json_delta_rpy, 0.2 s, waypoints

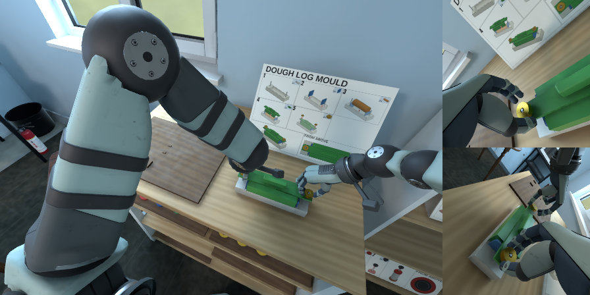R 493 -74 901, 0 1 -100, -1 100 1, 19, tips 12 21 104, 19 52 105, 5 52 105, -9 37 47. L 493 118 903, 1 0 -100, -95 -31 -1, 36, tips 15 -13 104, 20 -62 106, 5 -62 104, -9 -34 53. Base. Head 24 47. Camera 127 31 1400, 62 28 -73, 41 -91 0

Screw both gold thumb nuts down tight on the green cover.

{"right": {"position": {"x": 0.2, "y": 0.1, "z": -0.2}, "rotation": {"roll": 0.0, "pitch": 0.0, "yaw": -0.1}, "grip": 0.04, "thumb": {"thumb_x": 3.0, "thumb_y": 14.7, "thumb_z": -4.0}, "index": {"index_x": -1.1, "index_y": -9.3, "index_z": -3.1}, "middle": {"middle_x": 0.0, "middle_y": -3.3, "middle_z": -1.1}, "ring": {"ring_x": 0.0, "ring_y": 0.1, "ring_z": 0.0}}, "left": {"position": {"x": 0.1, "y": 1.1, "z": -0.2}, "rotation": {"roll": 0.1, "pitch": -0.1, "yaw": 3.3}, "grip": 0.43, "thumb": {"thumb_x": -1.3, "thumb_y": -2.1, "thumb_z": 0.5}, "index": {"index_x": -0.1, "index_y": -0.5, "index_z": 0.3}, "middle": {"middle_x": 0.5, "middle_y": -0.4, "middle_z": 0.2}, "ring": {"ring_x": 0.0, "ring_y": 0.1, "ring_z": 1.3}}, "base": {"forward": -0.1, "left": 0.2, "turn_left": 0.0}}
